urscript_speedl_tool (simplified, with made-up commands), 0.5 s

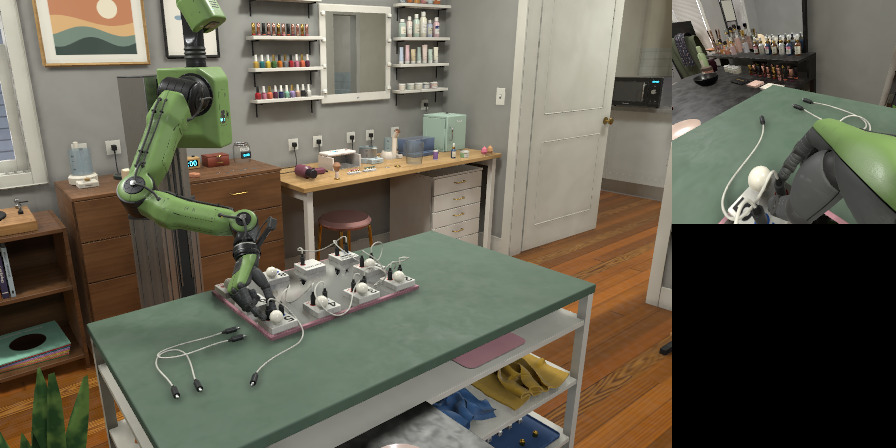R -165 529 1077, 55 78 -29, -53 6 -84, 9, tips 16 31 124, 17 65 125, 7 44 66, -10 42 58. Base. Camera 1415, -1 29 96, 100 2 0

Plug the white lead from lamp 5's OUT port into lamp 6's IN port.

speedl(in_tool([0.001, 0.001, -0.022, -0.02, 0.01, -0.02]), a=5)
rq_move(224)
set_thumb([0.000, 0.000, 0.000])
set_index([-0.003, 0.000, 0.000])
set_middle([-0.001, -0.001, 0.009])
set_ring([0.000, -0.002, 0.011])
set_base([0.000, 0.000, 0.000])
